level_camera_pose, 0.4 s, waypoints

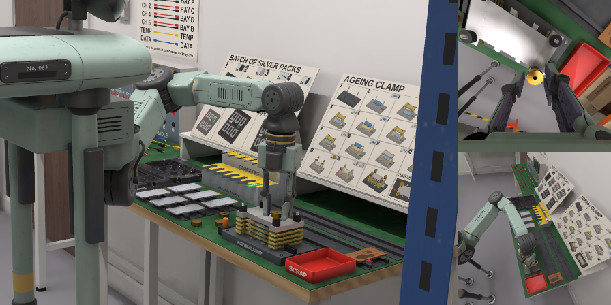R 124 509 1599, 0 100 0, 93 0 -38, 33. Base. Camera 1424, 1 23 97, 100 -4 0
R531627650500600500593500462033 B500500500

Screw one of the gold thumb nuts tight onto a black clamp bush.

R531628650500600500588500452019
